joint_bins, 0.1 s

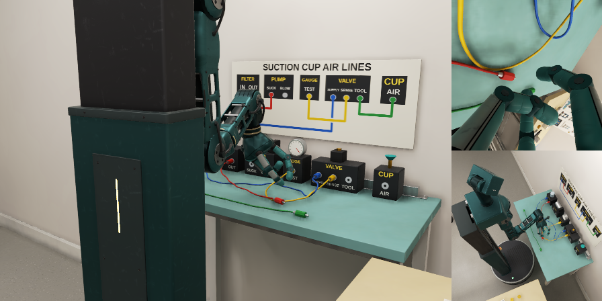R joints -3 -2 123 -2 -111 102, 363 -86 62, 1 -65 -76, -24 -74 63, 35, tips 0 29 107, 21 12 153, -21 12 153. Torso joints 639. Base. Camera -672 -518 376, 84 50 -20, 51 -86 0

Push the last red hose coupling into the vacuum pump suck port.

129 128 125 128 128 133 60 128 128 128 128 128 128 128 128 128 128 128 128 128
